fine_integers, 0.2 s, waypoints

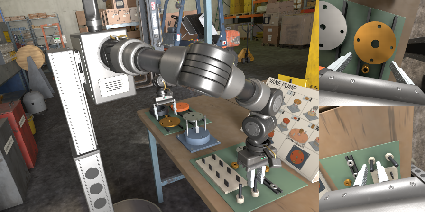R 339 -617 57, 0 0 -100, -99 11 0, 27. L 380 71 41, -2 -25 -97, -99 10 0, 110. Base. Camera -148 -1005 575, 39 85 -37, 89 -45 -11
33867,-61742,5725,-20987,23341,0,2690,38024,7058,4098,19714,-21863,2516,11000,0,0,0

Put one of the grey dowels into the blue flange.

33872,-61753,5703,-20985,23343,3,0,38022,7057,4096,19713,-21862,2515,11000,9,0,2
